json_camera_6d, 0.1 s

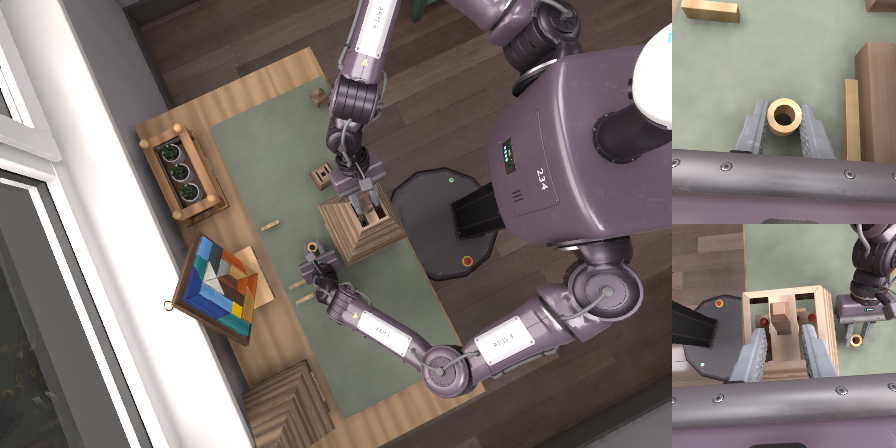R 70 -46 875, 26 61 75, -90 44 -5, 33. L -71 72 1149, -29 -51 81, 90 -44 4, 29. Base. Camera 1191, 0 -12 -99
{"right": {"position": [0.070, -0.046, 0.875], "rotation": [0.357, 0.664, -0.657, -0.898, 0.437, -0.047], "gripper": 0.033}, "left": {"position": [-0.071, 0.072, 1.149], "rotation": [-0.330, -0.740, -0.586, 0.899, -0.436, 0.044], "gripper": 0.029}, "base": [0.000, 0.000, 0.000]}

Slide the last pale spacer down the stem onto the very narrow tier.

{"right": {"position": [0.058, -0.070, 0.865], "rotation": [0.357, 0.664, -0.657, -0.899, 0.435, -0.048], "gripper": 0.033}, "left": {"position": [-0.073, 0.069, 1.113], "rotation": [-0.328, -0.740, -0.587, 0.899, -0.436, 0.047], "gripper": 0.001}, "base": [0.000, 0.000, 0.000]}
